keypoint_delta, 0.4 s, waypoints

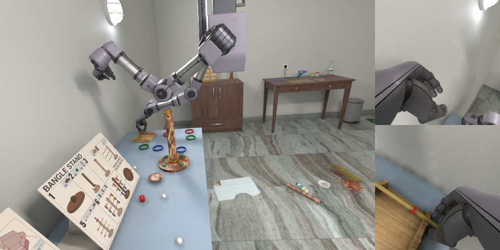R -393 590 1479, 0 100 0, -97 0 24, 19, tips 15 30 124, 22 64 125, 5 64 125, -11 40 66, -27 38 59. L -438 138 1172, 22 71 67, 84 20 -50, 23, tips 15 -28 124, 22 -66 125, 5 -66 125, -11 -40 66, -27 -38 60. Base. Camera 1380, -3 36 93, 100 7 0

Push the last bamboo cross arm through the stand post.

R500500500489500503511500497t500506500i500494500m500493500r500500500l500500500 L500500500504501498496499502t500500500i500500500m500500500r500500500l500500500
